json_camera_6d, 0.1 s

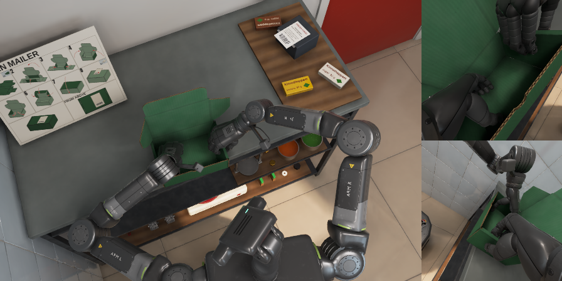R 40 35 1384, -8 44 89, -94 26 -22, 12, tips 15 33 124, 16 60 125, 4 60 124, -12 60 121, -27 58 109. L -112 75 1413, 4 44 90, -4 90 -44, 60, tips 15 -9 125, 21 -85 125, 4 -84 125, -12 -85 122, -27 -87 110. Base. Camera 2191, -4 -41 -91
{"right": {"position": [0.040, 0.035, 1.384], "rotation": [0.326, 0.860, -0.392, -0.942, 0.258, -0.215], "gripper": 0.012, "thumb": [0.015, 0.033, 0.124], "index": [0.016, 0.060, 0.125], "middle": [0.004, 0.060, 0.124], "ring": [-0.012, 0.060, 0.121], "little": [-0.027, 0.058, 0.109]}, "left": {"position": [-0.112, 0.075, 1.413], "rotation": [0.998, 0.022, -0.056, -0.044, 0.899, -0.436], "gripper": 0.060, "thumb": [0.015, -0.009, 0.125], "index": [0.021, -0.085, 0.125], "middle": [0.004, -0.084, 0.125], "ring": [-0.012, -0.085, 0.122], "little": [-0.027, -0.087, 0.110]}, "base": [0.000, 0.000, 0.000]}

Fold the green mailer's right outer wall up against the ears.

{"right": {"position": [0.042, 0.040, 1.396], "rotation": [0.318, 0.860, -0.400, -0.944, 0.328, -0.044], "gripper": 0.000, "thumb": [0.021, 0.071, 0.105], "index": [0.019, 0.035, 0.115], "middle": [0.005, 0.049, 0.120], "ring": [-0.012, 0.058, 0.121], "little": [-0.028, 0.057, 0.109]}, "left": {"position": [-0.112, 0.081, 1.419], "rotation": [0.998, 0.022, -0.056, -0.046, 0.885, -0.464], "gripper": 0.059, "thumb": [0.015, -0.009, 0.125], "index": [0.021, -0.084, 0.126], "middle": [0.004, -0.083, 0.126], "ring": [-0.012, -0.085, 0.122], "little": [-0.027, -0.087, 0.110]}, "base": [0.000, 0.000, 0.000]}
